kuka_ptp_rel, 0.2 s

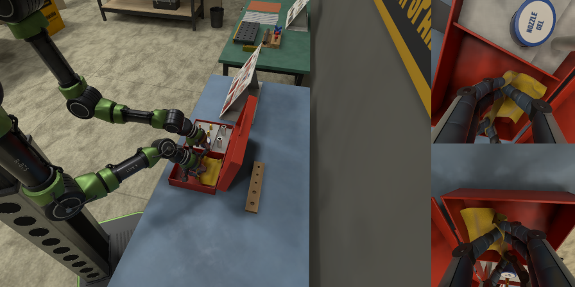R joints -27 -4 89 -38 -49 -106, 502 -50 66, 22 19 -96, -89 44 -12, 0, tips 0 -9 145, 12 3 146, -12 3 147. L joints -23 4 81 -12 -40 -159, 544 36 65, 10 -7 -99, 98 -16 11, 0, tips 0 7 145, 12 -5 145, -12 -5 148. Torso joints 835. Base. Camera 393 -686 947, 20 65 -74, 95 -30 0

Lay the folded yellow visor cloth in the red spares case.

R: PTP_REL {A1 -1.03, A2 -0.07, A3 -1.73, A4 1.37, A5 -0.25, A6 1.00}
L: PTP_REL {A1 0.05, A2 -0.77, A3 -1.06, A4 0.09, A5 -0.37, A6 0.10}
